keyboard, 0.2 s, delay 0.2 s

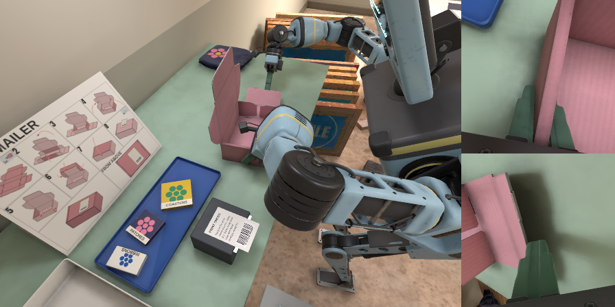R 148 598 896, -17 80 -57, 22 60 77, 0. L 41 618 518, -46 88 12, 26 0 97, 9. Base. Camera 641, -1 75 66, 100 2 0

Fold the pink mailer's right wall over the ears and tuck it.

R> a1 s6 k1 L> x2
